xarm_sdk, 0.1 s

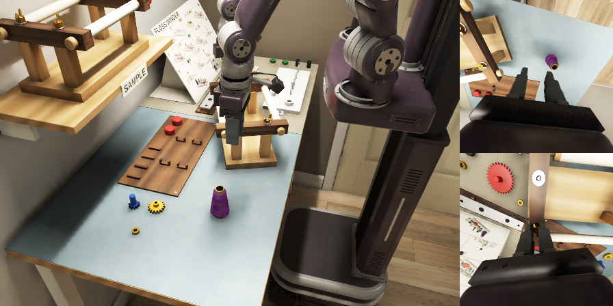R 452 -10 153, 1 1 -100, -60 80 0, 15. L 338 349 199, 0 0 -100, 0 100 0, 36. Base. Camera 177 1026 700, 19 -76 -63, -97 -26 1
right.set_servo_cartesian([451.6, -9.9, 153.1, -179.8, 0.8, -143.4])
right.set_gripper_position(135)
left.set_servo_cartesian([338.2, 349.5, 199.2, 179.9, -0.2, 179.9])
left.set_gripper_position(323)
base.move(0.0, 0.0, 0.0)

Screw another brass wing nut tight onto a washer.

right.set_servo_cartesian([451.7, -10.1, 153.2, -179.7, 0.8, -143.3])
right.set_gripper_position(325)
left.set_servo_cartesian([338.3, 349.5, 199.2, 179.8, -0.2, 179.9])
base.move(0.1, -0.1, 0.0)
